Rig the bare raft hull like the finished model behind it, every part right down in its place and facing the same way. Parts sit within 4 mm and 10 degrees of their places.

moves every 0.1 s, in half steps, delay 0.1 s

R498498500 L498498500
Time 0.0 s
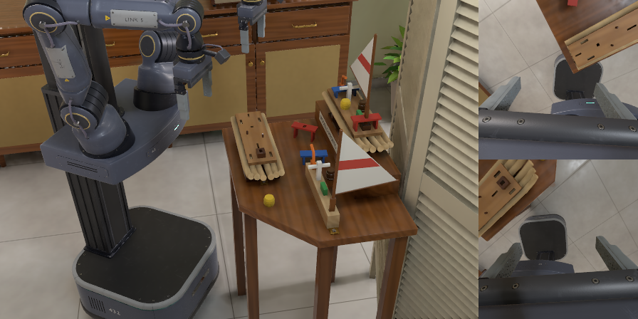C536 R465674544500600500457500410110e387609547 L503677637500600500457500410110e445608689

B501498500
B505492500
R498500500 B510483500
L498500496 B515474500
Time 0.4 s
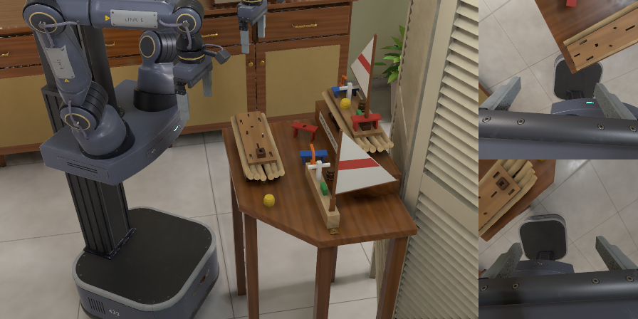C536 R465674542500600500457500410110e387609545 L503676635500600500457500410110e445608687

B520466500
B524459500
B527453500
B530448500
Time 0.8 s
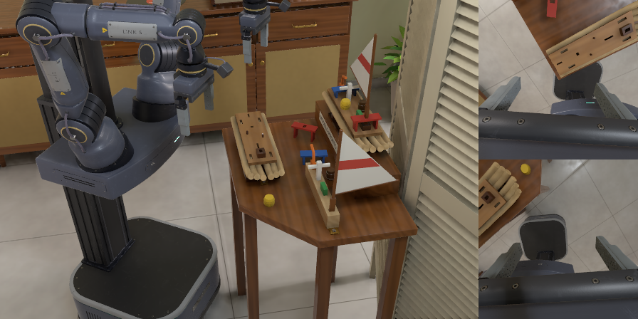C536 R467674524500600500457500410110e388609530 L505677617500600500457500410110e447608671

B532445500
B533443500
B535440500
B535440500
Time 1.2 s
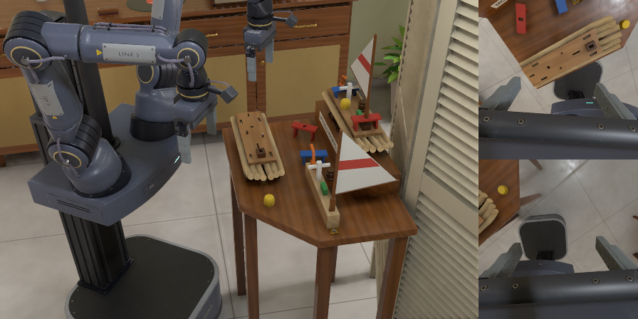C536 R469674496500600500457500410110e391609503 L507677589500600500457500410110e449608644

B534441501
B533443501
B531446500
B528452500
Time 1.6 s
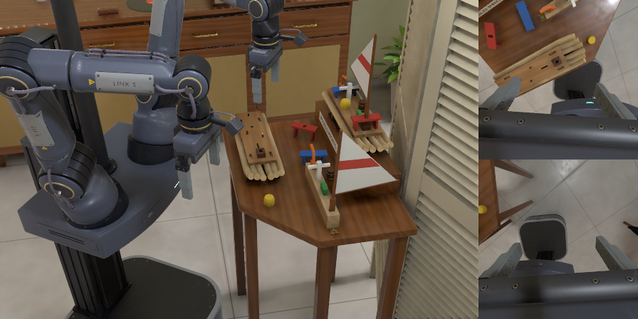C536 R471674467500600500457500410110e393609473 L509677560500600500458500409110e451608615

B524458500
B520465500
B516472500
B512480500
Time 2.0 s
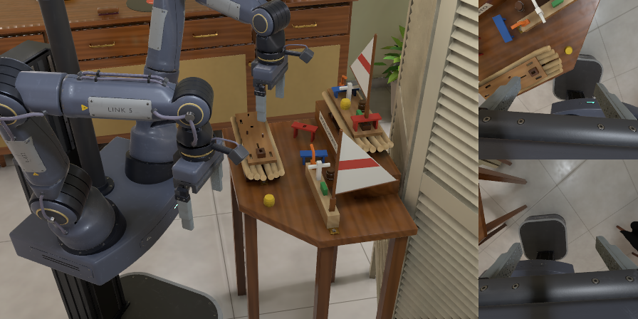C536 R473674447500600500457500410110e395609452 L511677540500600500457500409110e453608594

B507488500
hold
hold
hold
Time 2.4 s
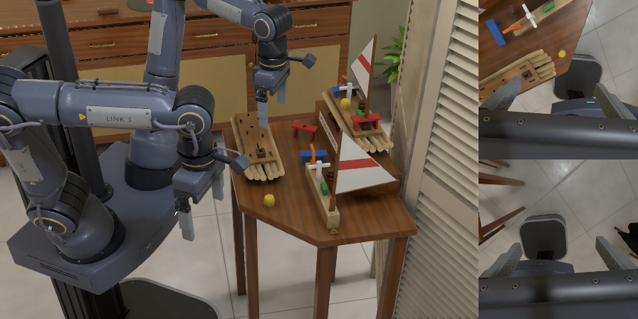C536 R473674442500600500457500410110e395609445 L511677535500600500457500409110e453608587

hold
hold
hold
hold
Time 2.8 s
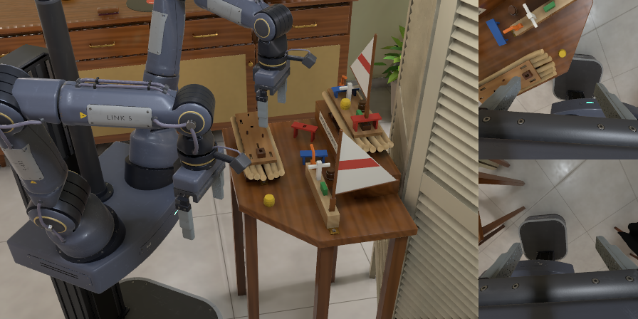C536 R474674442500600500457500410110e396609446 L512677536500600500457500409110e454608587

L512498520500488500500
L528502540500474500496
L545520563500456500500
L553542575500440500492
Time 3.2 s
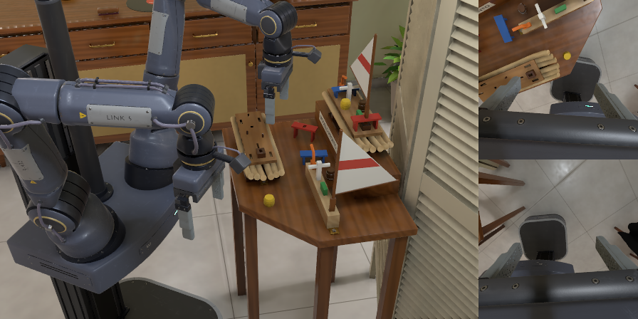C536 R473674442500600500457500410110e396609445 L516677541500600500470500405110e454608588

L555556579500424500500
L553562577500414498497
L549566569500412498500
L545568565500412500500
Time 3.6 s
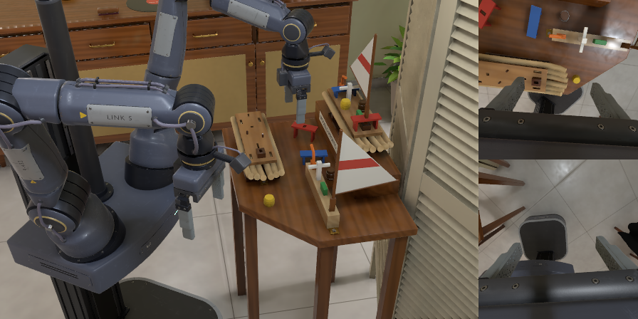C536 R474674442500600500457500410110e395609445 L528690557500600500526500404099e458609586

L543572561502410500500
L541576556502410498500
L537582554500412498500
L533590550500416498500
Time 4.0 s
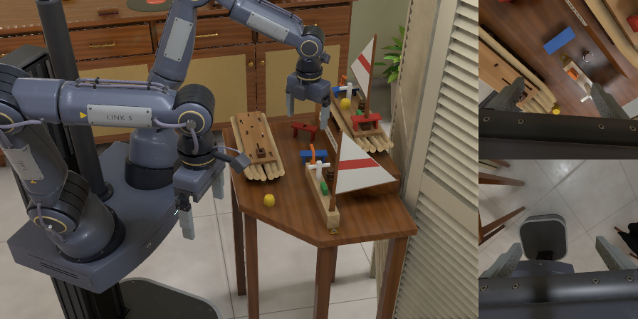C536 R474674442500600500457500410110e395609445 L538706570499600500581500441099e468612582

L528596540500424498500
L522598530500434500500
L512580518500456500500
L504558508502474498500
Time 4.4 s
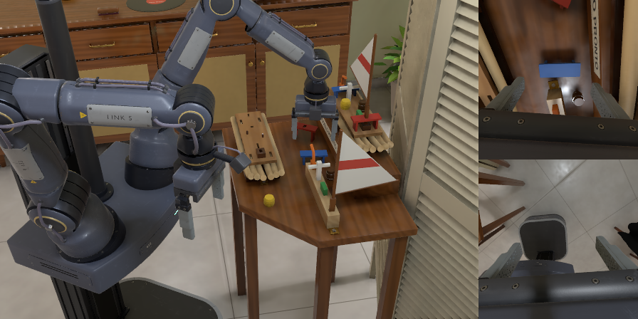C536 R474674442500600500457500410110e395609445 L544727578499600500600501490099e482618578

L498530502
hold
L498498500500500500500
hold
L498500498
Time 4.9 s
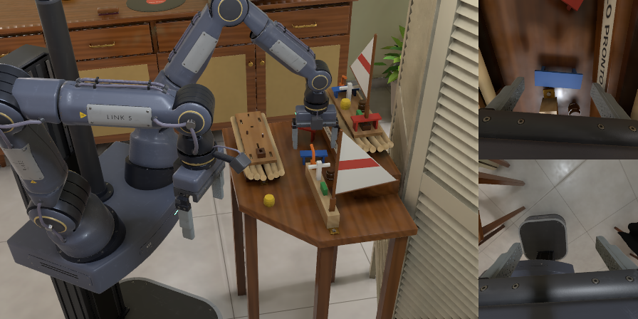C536 R473674442500600500457500410110e395609446 L544733578500600500600500498099e486621576

L498516498
L500532498498500498500
L500538500
L498536500
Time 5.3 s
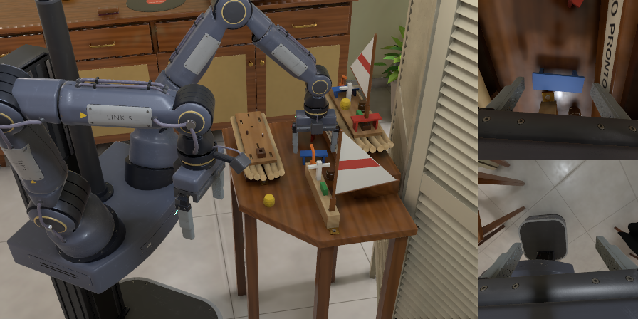C536 R474674442500600500457500410110e395609445 L545738578500600500600500498099e488623576

L498522500500500500500
hold
hold
L498496500500500500469
hold
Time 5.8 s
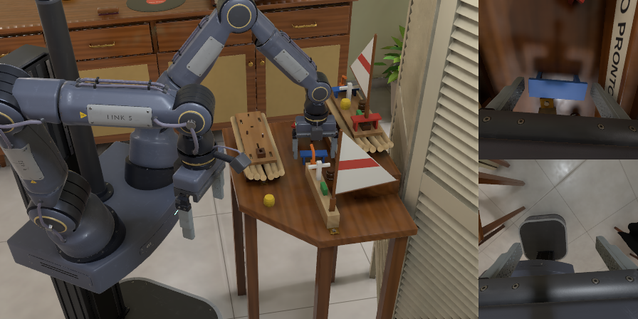C536 R474674442500600500457500410110e395609446 L545742578500600500600500498099e491625576

L498498500
hold
hold
hold
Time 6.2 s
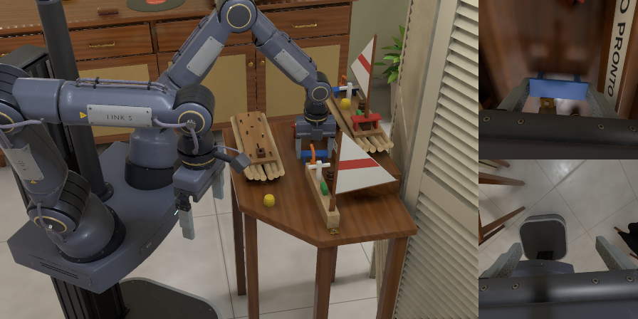C536 R474674442500600500457500410110e395609446 L544742578500600500600500498079e491625576

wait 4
L496498500
hold
hold
hold
L492472506
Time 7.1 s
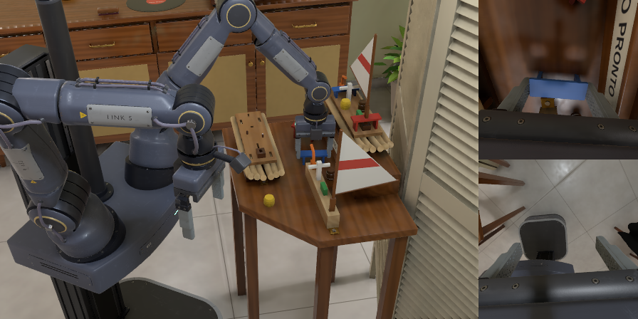C536 R474674442500600500457500410110e395609445 L544742578500600500600500498079e491625576

L482448514500498500500
L458434530500496500500
L435434545500494500500
L419442557500492500500
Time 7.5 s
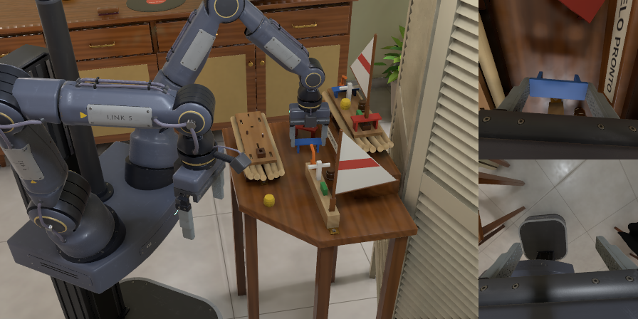C536 R474674442500600500457500410110e395609446 L538731583500600500600500500079e484620578

L413450563500490500500
L411462565500490502500
L407470567500492502500
L407476567500492500500
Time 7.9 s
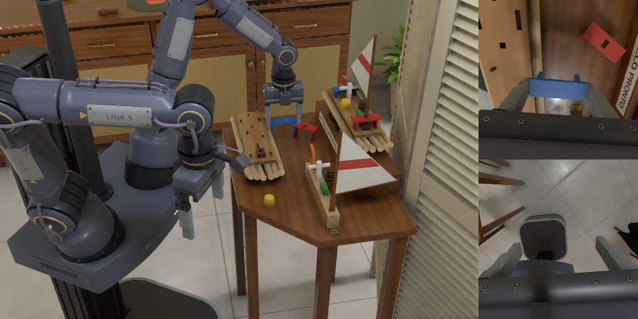C536 R473674442500600500457500410110e396609445 L520722596500600499600500507079e465611586

L409482565500492500500
L417494559502492502500
L429506551
L456518533500498500500
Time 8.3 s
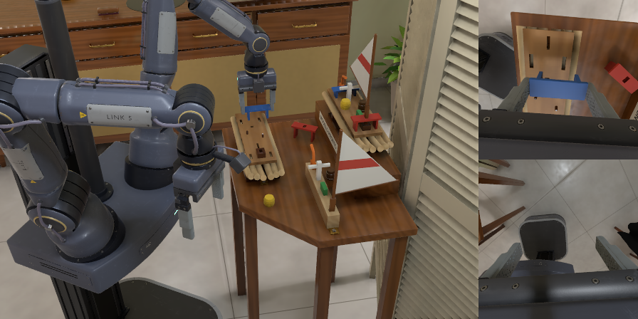C536 R473674442500600500457500410110e396609445 L502719610500600500599500513079e448609592

L482524514
L494516504
hold
hold
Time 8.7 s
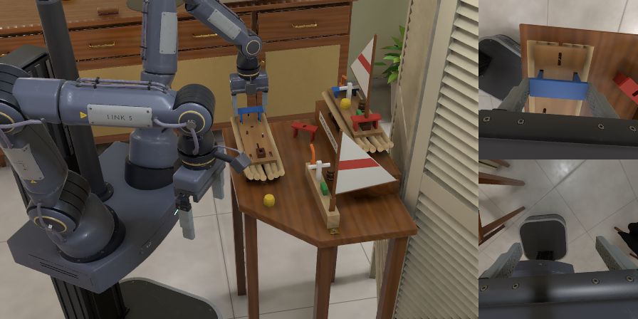C536 R474674442500600500457500410110e396609445 L498723613500600499599500513079e448609592

L498500500
L498504500500498500500
L498508500
hold
L498502498
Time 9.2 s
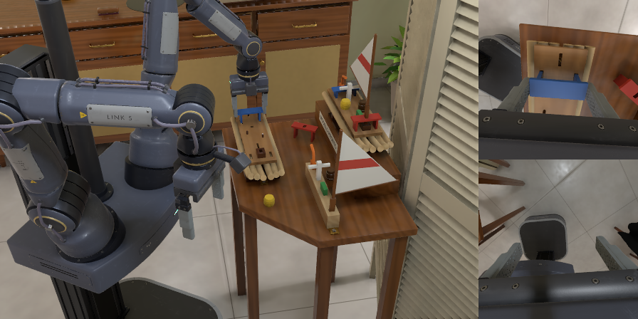C536 R474674442500600500457500410110e396609445 L498724613500600499599500514079e449609592

L496500496
L496500496
L498504500
L500508502
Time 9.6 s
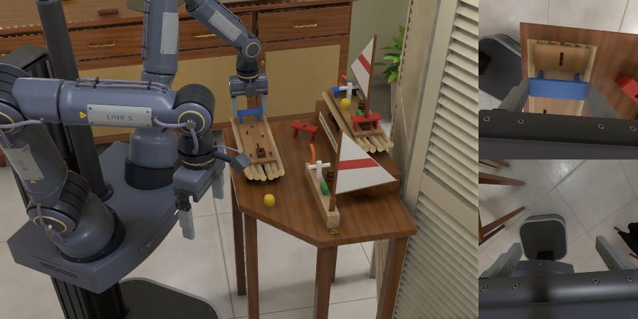C536 R473674442500600500457500410110e396609445 L498725613500600499599500514079e449609592

L500512502
L500500502
hold
hold
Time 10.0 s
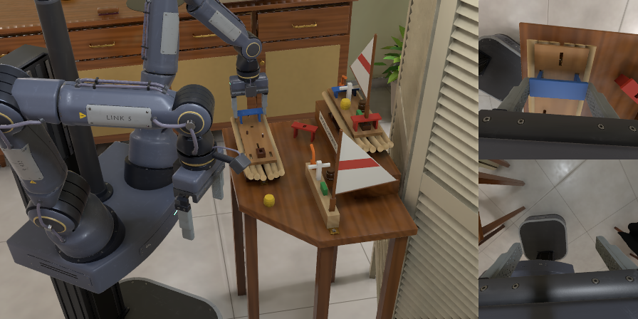C536 R473675442500600500457500410110e396609445 L498725613500600499599500514079e449609592

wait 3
L498498500
hold
L500500502
hold
L498502502
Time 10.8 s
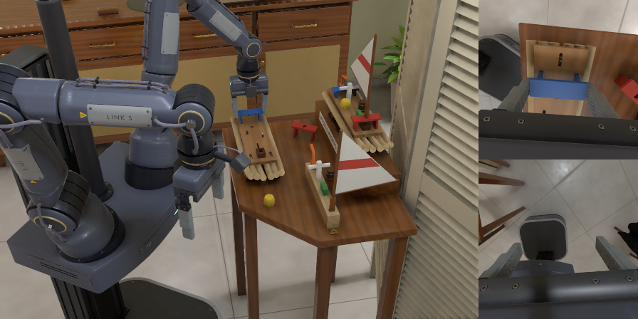C536 R473674442500600500457500410110e396609445 L499725613500600499599500514079e450609592

L498504500
L498506500
L498508500
L498510500
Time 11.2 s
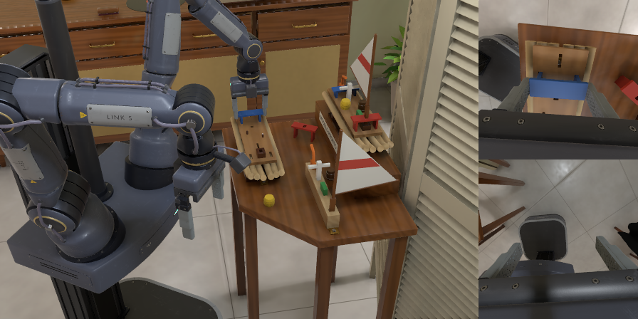C536 R474674442500600500457500410110e396609445 L499726613500600499599500514079e451609591

hold
L498502500
hold
hold
L498502500500500500510
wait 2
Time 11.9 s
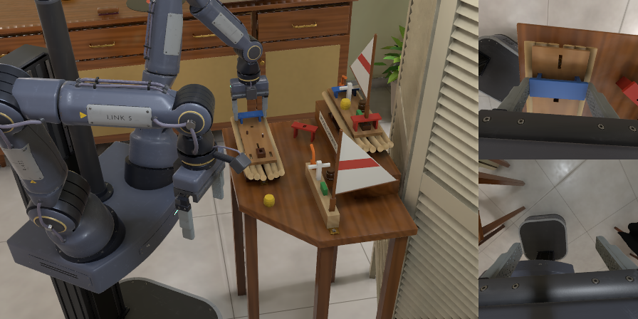C536 R473674442500600500457500410110e396609445 L499727613500600499599500514079e453609591

hold
hold
hold
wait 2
L500468496
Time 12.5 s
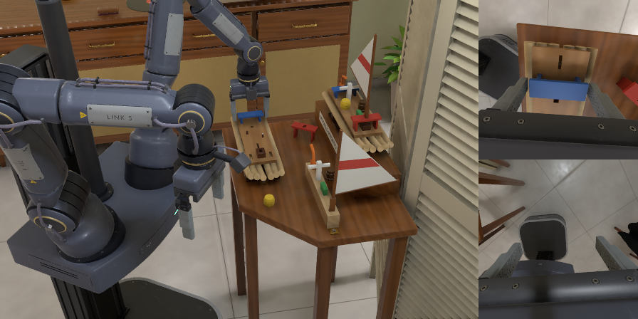C536 R474674442500600500457500410110e396609445 L498728613500600499599500514089e453609591

L506440488500500500481
L528432460
L553444431500500500460
L569462411500500500460
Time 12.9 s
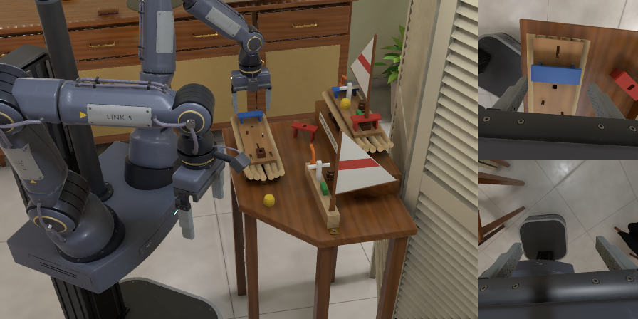C536 R473674443500600500457500410110e396609445 L501718609500600499599500514089e444608593

L573478405500500500460
L577488401500500500460
L577494401500500500467
L575500401
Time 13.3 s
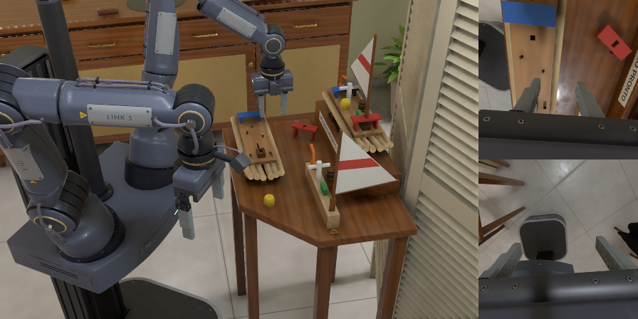C536 R474674442500600500457500410110e396609445 L517712589500600500599500514049e452609590

L573506403
L575512403
L571520411
L553528431
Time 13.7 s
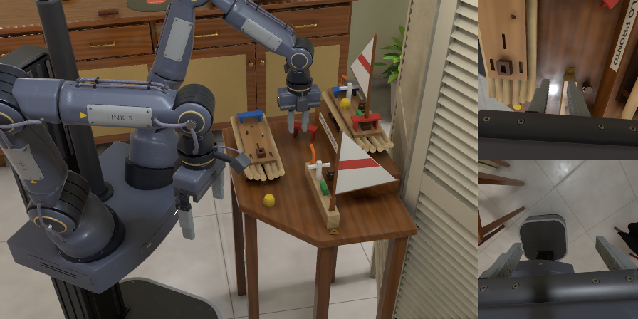C536 R474674442500600500457500410110e395609445 L533714568499600500599501514026e469612581

L535532454
L516520480
hold
L498500502
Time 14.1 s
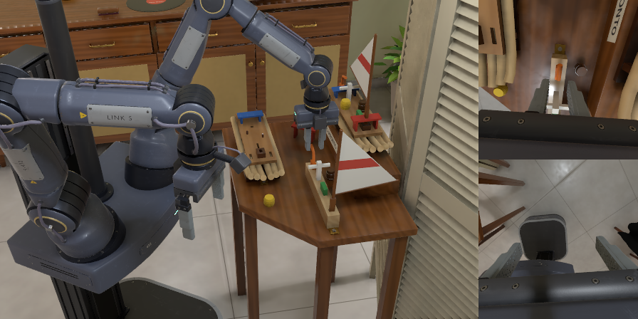C536 R474674442500600500457500410110e395609446 L541719557500600500599500514026e479616573

hold
L498502500
L498518500
L498538502
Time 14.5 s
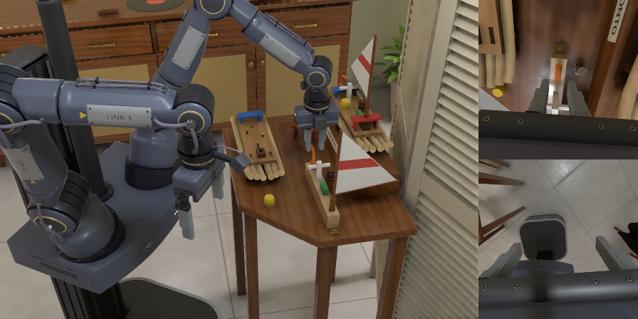C536 R473674442500600500457500410110e395609446 L542720557500600500599500514026e479616573

L496550502
L498550502
L498544500
L498540500
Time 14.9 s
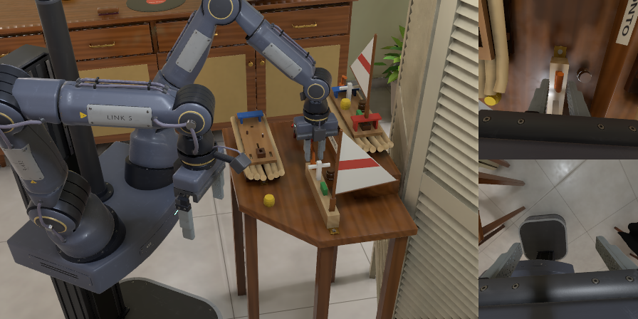C536 R474674442500600500457500410110e395609445 L541729557500600500599500514026e484619571

L498524500
hold
hold
L498496500500500500474
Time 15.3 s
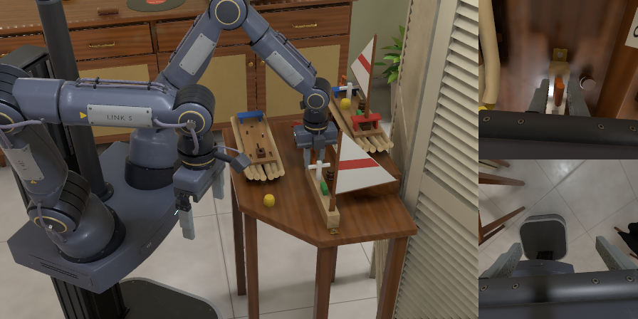C536 R474674442500600500457500410110e395609446 L541735557500600500599500514026e487621570

L498498500
hold
hold
hold
hold
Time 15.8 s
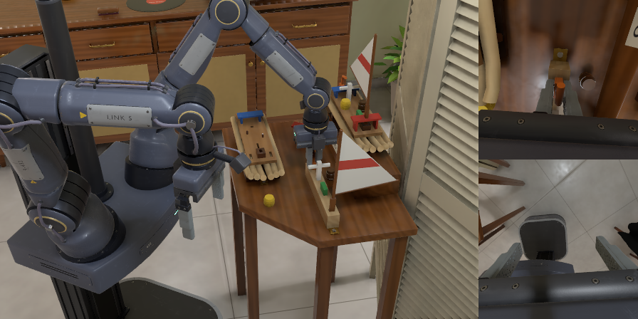C536 R473674442500600500457500410110e395609446 L541735557500600500599500514011e487621570

hold
hold
L498472500
L498444500
L498428500
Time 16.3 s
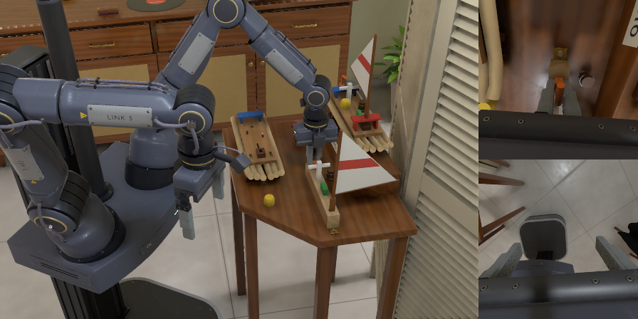C536 R474674442500600500457500410110e395609446 L541731557500600500599500514011e486620570

L494426504500506500500
L482420526500528500500
L463414550500556500500
L449418569500578500500
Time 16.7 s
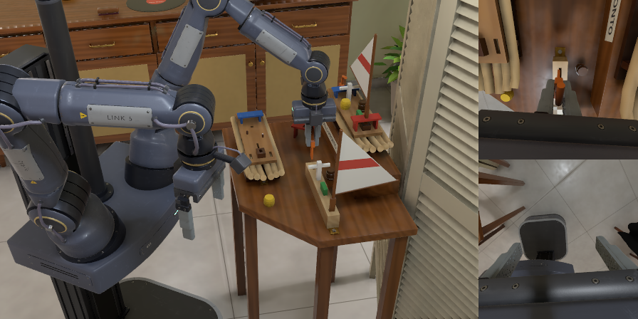C536 R474674442500600500457500410110e395609445 L539715561500600500600500500011e477615575

L443426577500592500500
L445438577502598500500
L445444575502602502500
L447452573502602502500
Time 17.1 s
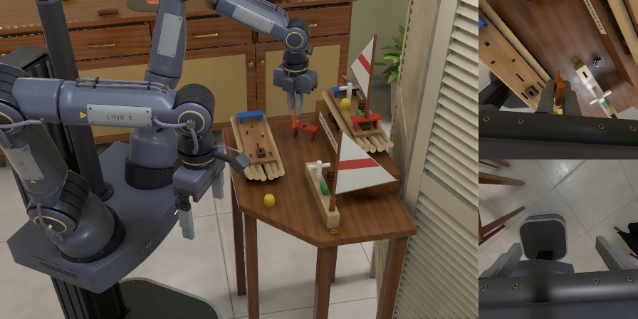C536 R473674442500600500457500410110e395609445 L528700577501600500578499437011e459610587

L445458573500602502500
L447466573500602500500
L447470573500602500500
L445478575502602500500
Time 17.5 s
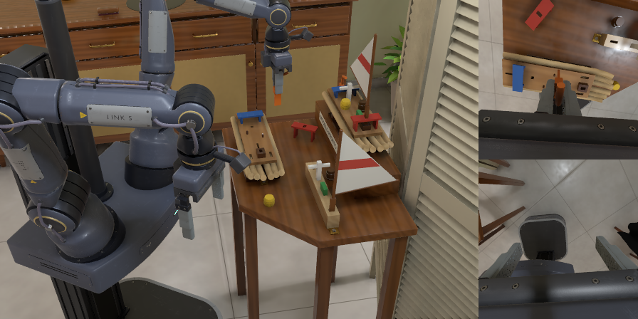C536 R473674442500600500457500410110e396609445 L517692593500600499513499401011e444609593

L443488575502602500500
L441504579500604500500
L443522579500602502500
L447554571502602500500
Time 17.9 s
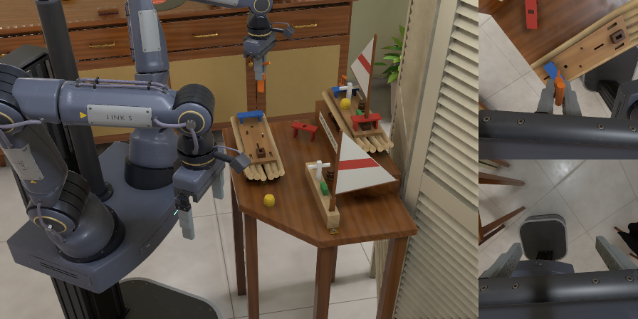C536 R473674442500600500457500410110e396609445 L505691610500600499443499418011e433609595

L455582559502600500500
L470596540502586500500
L484598524500572500500
L492576510500546500500
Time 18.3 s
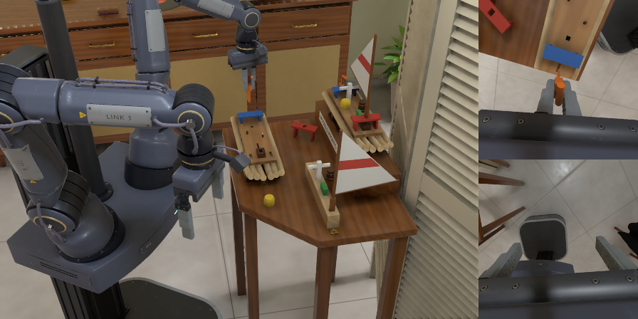C536 R473674443500600500457500410110e396609445 L498708621499600500404499471011e435609595

L496546502502522498500
L498522500
hold
hold
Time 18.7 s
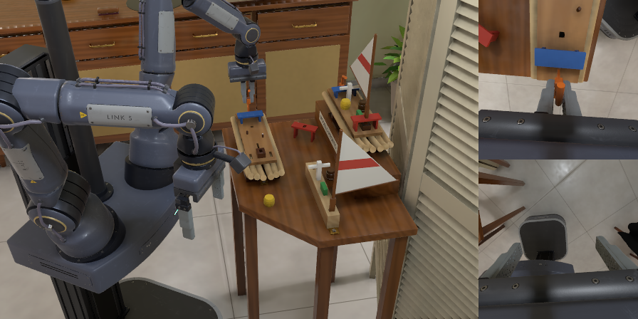C536 R473674442500600500457500410110e396609445 L497718622500600500401500486011e444609593

hold
L498498500
hold
L498502500
L500508500
L498506498
L496502498
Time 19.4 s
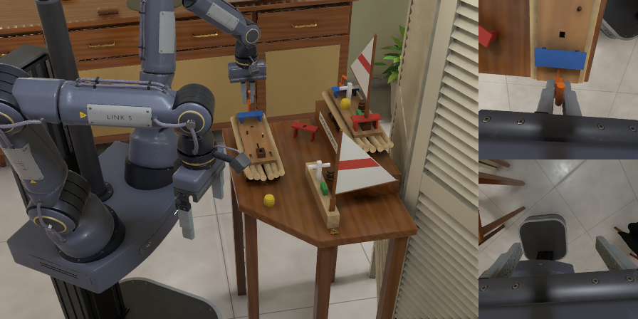C536 R473674442500600500457500410110e396609445 L497719622500600500401500486011e446609593

L496500498
L496500498
L498504498
L500508500
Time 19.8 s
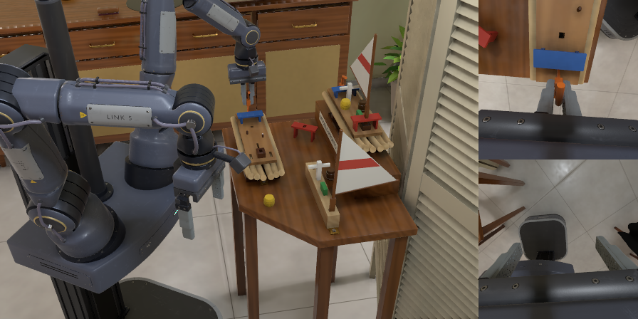C536 R474674442500600500457500410110e396609445 L497719621500600500401500486011e446609593

L498510502
L498510500
L498510500
L498510500
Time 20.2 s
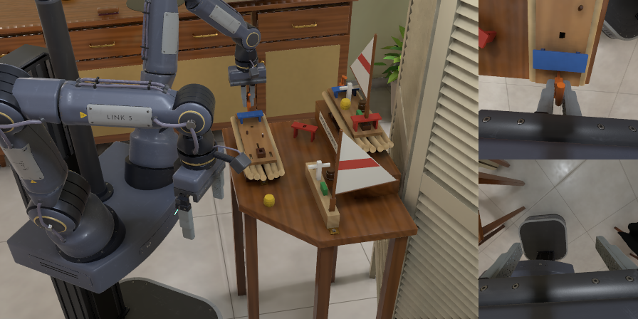C536 R474674442500600500457500410110e396609445 L497721621500600500401500486011e449609592

L498510500
L498510500
L498510500
L498510500
